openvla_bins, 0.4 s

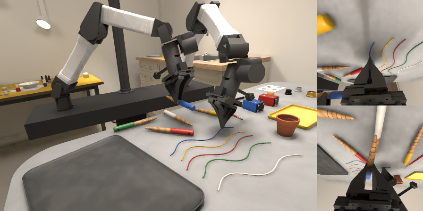R 69 -20 669, 26 96 -6, 87 -21 45, 15. L 220 66 615, -33 94 7, 56 26 -78, 0. Camera 312, -6 -94 -34

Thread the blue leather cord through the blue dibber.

128 128 128 128 128 128 34 126 106 120 127 129 128 0
